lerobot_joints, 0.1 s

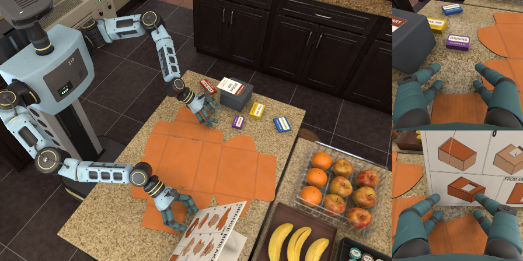R joints 70 23 -66 51 -152 46 -50, 795 -250 902, 82 -12 -56, -8 -99 11, 61, tips 19 -39 131, 19 39 131, -19 38 131, -19 -38 131. L joints 107 31 -126 88 -131 54 6, 683 214 899, 74 21 -64, 27 -96 0, 60, tips 19 38 131, 19 -38 131, -19 -38 131, -19 38 131. Torso joints 624. Base. Camera 997 -545 1883, -28 53 -80, 89 46 -1
{"right_j1.pos": 70.5, "right_j2.pos": 23.1, "right_j3.pos": -65.7, "right_j4.pos": 50.6, "right_j5.pos": -152.1, "right_j6.pos": 45.7, "right_j7.pos": -49.6, "right_grip.pos": 55, "right_thumb_x.pos": 18.6, "right_thumb_y.pos": -38.5, "right_thumb_z.pos": 131.1, "right_index_x.pos": 18.6, "right_index_y.pos": 38.6, "right_index_z.pos": 131.4, "right_middle_x.pos": -18.6, "right_middle_y.pos": 38.5, "right_middle_z.pos": 131.4, "right_ring_x.pos": -18.6, "right_ring_y.pos": -38.5, "right_ring_z.pos": 131.4, "left_j1.pos": 106.8, "left_j2.pos": 30.9, "left_j3.pos": -126.2, "left_j4.pos": 87.8, "left_j5.pos": -131.5, "left_j6.pos": 54.3, "left_j7.pos": 6.0, "left_grip.pos": 54, "left_thumb_x.pos": 18.6, "left_thumb_y.pos": 38.5, "left_thumb_z.pos": 130.9, "left_index_x.pos": 18.6, "left_index_y.pos": -37.9, "left_index_z.pos": 130.6, "left_middle_x.pos": -18.6, "left_middle_y.pos": -37.9, "left_middle_z.pos": 130.6, "left_ring_x.pos": -18.6, "left_ring_y.pos": 38.4, "left_ring_z.pos": 130.8, "t1.pos": 623.6, "forward.pos": 0.0, "left.pos": 0.0, "turn_left.pos": 0.0}

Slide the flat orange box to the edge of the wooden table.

{"right_j1.pos": 69.2, "right_j2.pos": 25.4, "right_j3.pos": -65.8, "right_j4.pos": 56.0, "right_j5.pos": -153.5, "right_j6.pos": 47.9, "right_j7.pos": -47.1, "right_grip.pos": 55, "right_thumb_x.pos": 18.6, "right_thumb_y.pos": -38.8, "right_thumb_z.pos": 131.1, "right_index_x.pos": 18.6, "right_index_y.pos": 39.0, "right_index_z.pos": 131.4, "right_middle_x.pos": -18.6, "right_middle_y.pos": 38.9, "right_middle_z.pos": 131.4, "right_ring_x.pos": -18.6, "right_ring_y.pos": -38.9, "right_ring_z.pos": 131.4, "left_j1.pos": 106.7, "left_j2.pos": 30.5, "left_j3.pos": -126.0, "left_j4.pos": 89.4, "left_j5.pos": -132.2, "left_j6.pos": 55.8, "left_j7.pos": 7.6, "left_grip.pos": 54, "left_thumb_x.pos": 18.6, "left_thumb_y.pos": 38.4, "left_thumb_z.pos": 131.3, "left_index_x.pos": 18.6, "left_index_y.pos": -38.3, "left_index_z.pos": 130.6, "left_middle_x.pos": -18.6, "left_middle_y.pos": -38.3, "left_middle_z.pos": 130.6, "left_ring_x.pos": -18.6, "left_ring_y.pos": 38.8, "left_ring_z.pos": 130.8, "t1.pos": 623.6, "forward.pos": -0.1, "left.pos": 0.2, "turn_left.pos": 0.0}
